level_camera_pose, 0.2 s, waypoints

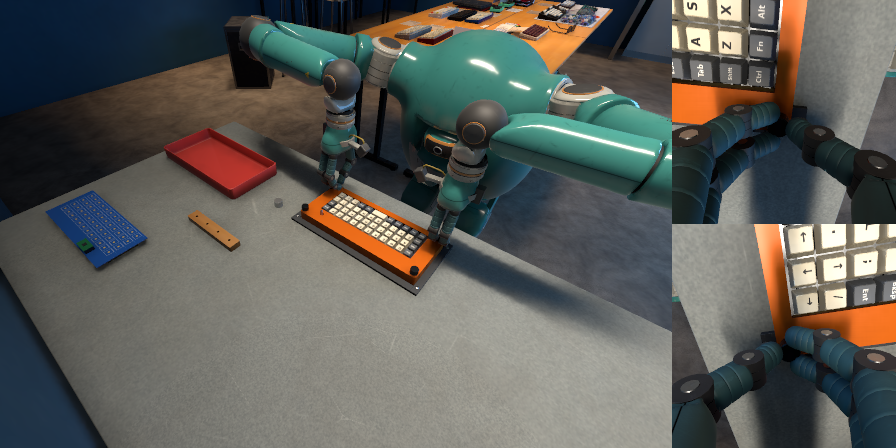R 12 457 624, -1 100 0, -71 -1 -71, 3, tips 0 -10 144, 12 9 146, -12 12 146. L 223 458 452, 0 100 0, 59 0 81, 3, tips 0 10 145, 12 -11 146, -12 -10 146. Base. Camera 501, 1 69 72, 100 -1 0
R503614406499600500429499429003t500500500i500500500m500500500 L556614363500600500559500581003t500500500i500500500m500500500 B500500500

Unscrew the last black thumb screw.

R502614406500600500470500405000t500513494i500492496m500488495 L555614363500600500515500599000t500487494i500511496m500511496
